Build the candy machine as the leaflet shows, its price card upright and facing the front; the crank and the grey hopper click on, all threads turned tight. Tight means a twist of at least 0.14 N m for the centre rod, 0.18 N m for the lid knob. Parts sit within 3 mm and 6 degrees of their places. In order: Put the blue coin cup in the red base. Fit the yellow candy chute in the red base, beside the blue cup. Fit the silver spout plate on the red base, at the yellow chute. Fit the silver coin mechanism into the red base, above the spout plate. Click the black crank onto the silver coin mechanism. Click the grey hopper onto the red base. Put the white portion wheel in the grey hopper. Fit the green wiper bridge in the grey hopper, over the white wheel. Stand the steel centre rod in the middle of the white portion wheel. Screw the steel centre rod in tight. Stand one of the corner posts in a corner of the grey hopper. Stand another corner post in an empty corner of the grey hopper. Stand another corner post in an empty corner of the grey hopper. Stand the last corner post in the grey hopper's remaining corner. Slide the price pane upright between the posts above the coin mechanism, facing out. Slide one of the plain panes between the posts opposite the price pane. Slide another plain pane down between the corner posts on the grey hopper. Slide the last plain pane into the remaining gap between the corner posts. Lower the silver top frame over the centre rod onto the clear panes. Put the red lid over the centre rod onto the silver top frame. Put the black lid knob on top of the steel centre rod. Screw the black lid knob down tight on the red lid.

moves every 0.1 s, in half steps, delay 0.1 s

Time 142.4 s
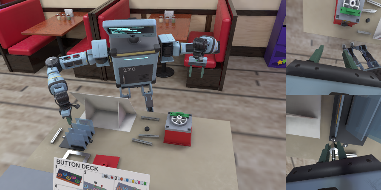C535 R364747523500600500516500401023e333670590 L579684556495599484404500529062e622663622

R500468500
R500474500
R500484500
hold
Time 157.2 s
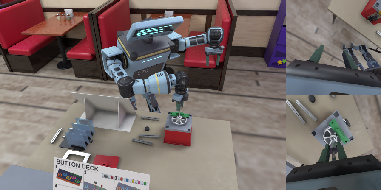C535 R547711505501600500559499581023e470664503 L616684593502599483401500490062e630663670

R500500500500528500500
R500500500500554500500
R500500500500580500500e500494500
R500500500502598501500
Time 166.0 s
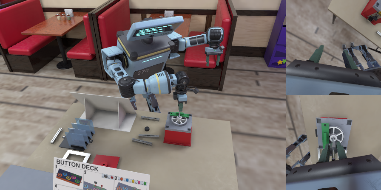C535 R548711505501600500496500400023e470664503 L616684593502599483401500490062e630663670

R496498501502608501500e498498499
R495498502502606501500
R495498502503606499500
R497498503503608499500e496500499
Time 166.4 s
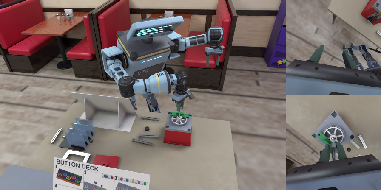C535 R548711505501600499426500433023e470664503 L616684592502599483401500490062e630663670

R497498503503608499500
R497498503503606499500
R497498503503608499500e496500499
R499498504503608499500
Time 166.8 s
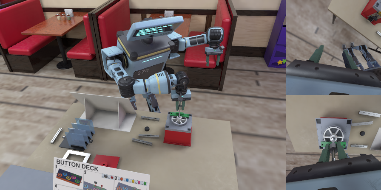C535 R548711505500600499400500506023e470664503 L616684592502599483401500490062e630663670

R499498504503608499500
R499498504503604499500e496500499
R499498502501588498500
R499498502501568498500
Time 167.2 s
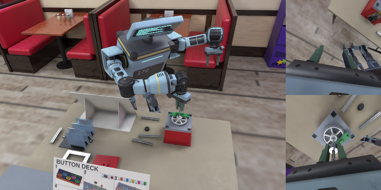C535 R547711505500600500434500575023e470664503 L616684592502599483401500490062e630663670

R499498502501540498500
hold
hold
hold
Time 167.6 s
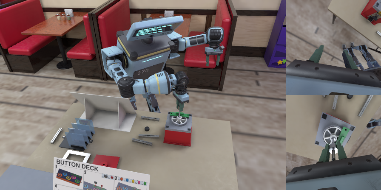C535 R547711505500600500462500592023e470665503 L616684592502599483401500490062e630663670

R501498503500500500510
hold
R500498500
R499500497501500498500
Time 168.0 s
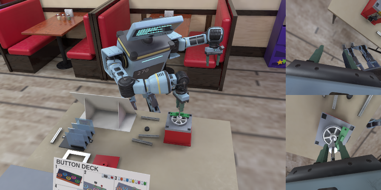C535 R548711505500600500462500592033e470664503 L616684593502599483401500490062e630662670

R501502498501486498500
R500502500500460500500
R500500500500432500500
R500500500500410500500e500494500
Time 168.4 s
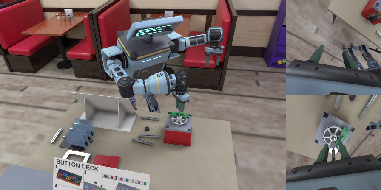C535 R548711505501600500450500587033e470665503 L616684593502599483401500490062e630663670

R500500500500398500500
R500498500498394499500
R500500500498394499500
R500500500500394500500e500496500
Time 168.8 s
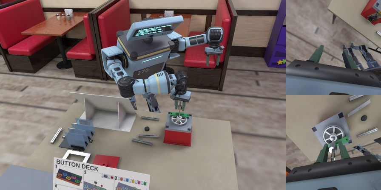C535 R548711505501600500405501532033e470664503 L616684593502599483401500490062e630663670

R500500500500392500500
R500500500500392500500
R500500500500394500500
R500500500498394499500e498496499
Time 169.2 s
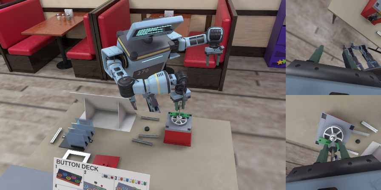C535 R548711505501600500411501454033e470665503 L616684593502599483401500490062e630663670

R500500500498392499500
R500500500500392500500
R500500500500394500500
R500500500498394499500e500496500
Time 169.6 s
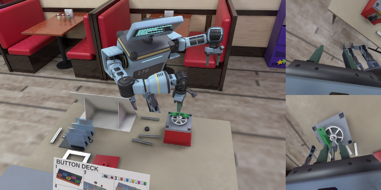C535 R548711505501600500471501404033e470665503 L616684593502599483401500490062e630663670

R500500500498392499500
R500500500500392500500
R500500500500392500500e500498500
R500500500498394499500
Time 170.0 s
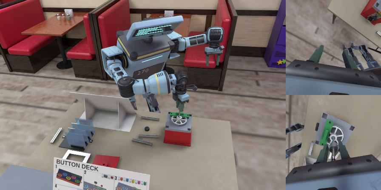C535 R548711505501600500548500412033e470665503 L616684593502599483401500490062e630663670

R500500500498394499500
R500500500500394500500
R500500500500392500500e500496500
R500500500498392499500
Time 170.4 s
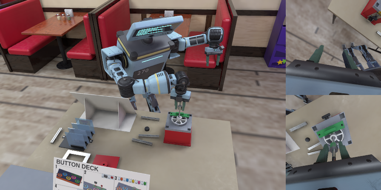C535 R548711505501600500596499473033e470665503 L616684593502599483401500490062e630663670

R500500500498394499500
R500500500500394500500
R500500500500402500500e500496500
R500500500500418500500
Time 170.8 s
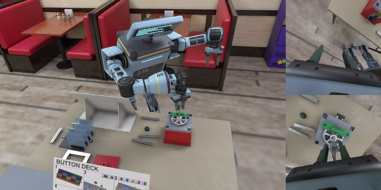C535 R548711505501600500587499550033e470665503 L616684593502599483401500490062e630663670

R500500500500446500500
R500500500500476500500
hold
hold
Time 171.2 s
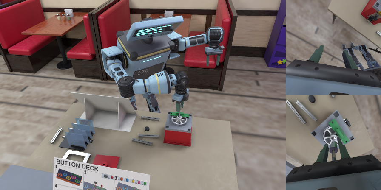C535 R548711505500600500559499581033e470664503 L616684593502599483401500490062e630663670

R500500500500500500467
hold
hold
hold
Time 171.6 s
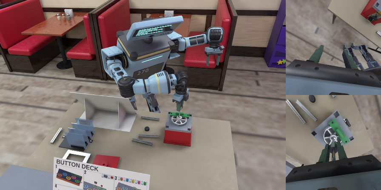C535 R548711505500600500559500581023e470664503 L616684593502599483401500490062e630663670

R500500500500514500500
R500500500500540500500
R500500500500568500500
R500500500500590500500e498496499
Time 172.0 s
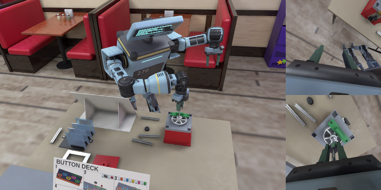C535 R548711505501600500569499572023e470664503 L616684593502599483401500490062e630663670

R501500498500602500500
R499500497500606500500
R499500497500608500500e498498499
R498500499502608501500
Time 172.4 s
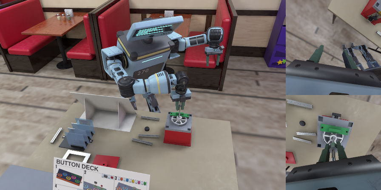C535 R548711505501600500600499509023e470665503 L616684593502599483401500490062e630663670

R498500499502608501500
R498498499502608501500e500498500
R498498499502608501500
R496498499502608501500
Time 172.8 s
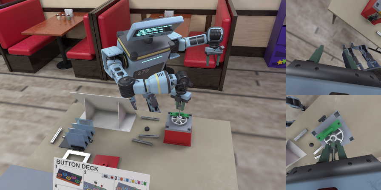C535 R548711505501600500576499435023e470664503 L616684593502599483401500490062e630663670

R496498499502606501500e498498499
R496498499502606501500
R496498501502608501500
R496498501502608501500
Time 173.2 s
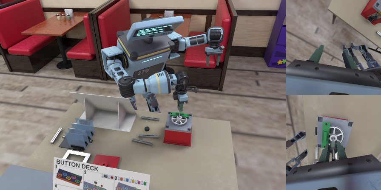C535 R548711505501600500506500400023e470664503 L616684593502599483401500490062e630663670

R496498501503608499500e494498498
R497498501503608499500
R497498501502606501500
R497498501502606501500e498498499
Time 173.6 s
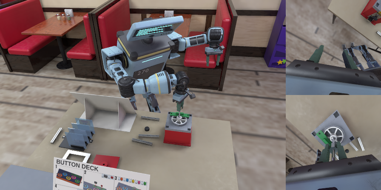C535 R548711505501600499432500426023e470664503 L616684593502599483401500490062e630663670

R497498503503608499500
R497498503503608499500
R497498503503608499500e498498499
R499498502503608499500
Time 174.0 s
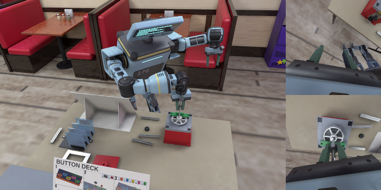C535 R548711505500600499400500497023e470664503 L616684592502599483401500490062e630663670

R499498502503606499500
R499498502503606499500
R499498502503598499500e496498499
R499498502501582498500
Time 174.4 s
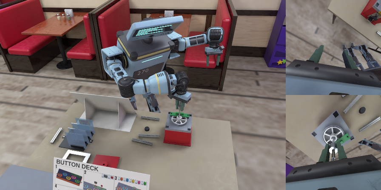C535 R548711505500600500428500569023e470665503 L616684593502599483401500490062e630663670

R499498502500554500500
R499498502500524500500
hold
hold
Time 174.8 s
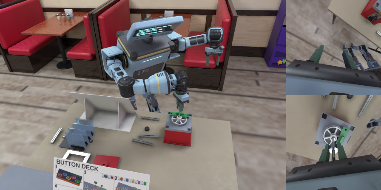C535 R548711505501600500462500593023e470664503 L616684592502599483401500490062e630663670

R500498500500500500510
hold
hold
R500500500
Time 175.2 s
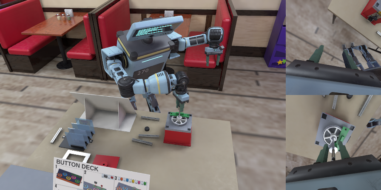C535 R548711505501600500463500593033e470664503 L616684593502599483401500490062e630663670

R500500500500496500500
R500500500500474500500
R500500500500446500500
R500500500500420500500
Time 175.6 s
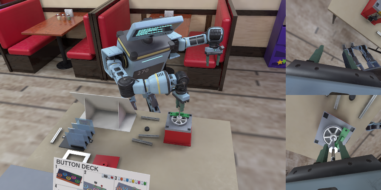C535 R548711505501600500450500587033e470664503 L616684593502599483401500490062e630663670

R500500500500402500500e498496499
R500500500500394500500
R500500500500394500500
R500500500500394500500e500498500
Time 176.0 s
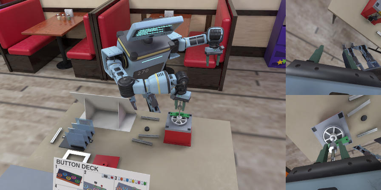C535 R548711505501600500405500532033e470664503 L616684593502599483401500490062e630663670

R500500500500394500500
R500500500500394500500
R500500500501392498500e498498499
R500500500499392497500
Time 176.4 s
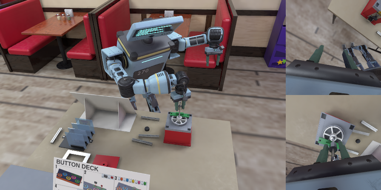C535 R548711505500600500410501456033e470665503 L616684593502599483401500490062e630663670

R500498500498392499500
R500500500500392500500
R500500500500394500500e500496500
R500502500498394499500
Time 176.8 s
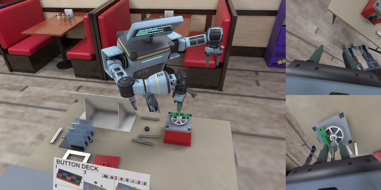C535 R548711505501600501470501405033e470665503 L616684593502599483401500490062e630663670

R500500500498394499500
R500500500500392500500
R500500500500392500500e500496500
R500500500498394499500
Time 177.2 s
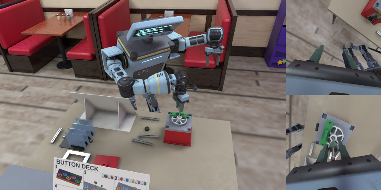C535 R548711505501600501547500412033e470665503 L616684593502599483401500490062e630663670

R500500500498394499500
R500500500500392500500
R500500500500392500500e502496501
R500500500498394499500
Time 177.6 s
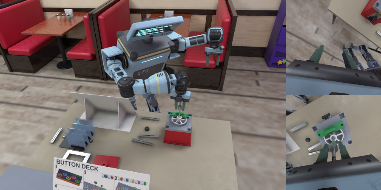C535 R548711505501600501596500472033e470665503 L616684593502599483401500490062e630663670

R500500500498394499500
R500500500500392500500e500498500
R500500500500394500500
R500500500500394500500
